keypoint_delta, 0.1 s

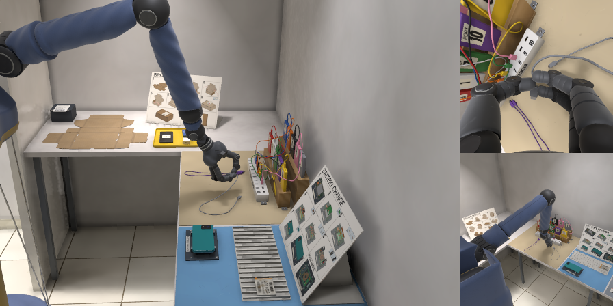R 38 917 1782, 59 80 14, -62 56 -55, 0, tips 0 -13 159, 15 1 160, -15 13 161. Base. Camera 1012, 1 42 91, 100 -3 0

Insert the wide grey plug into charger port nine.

R501509497518480509527479501t500508496i500496497m500493497 B500500500
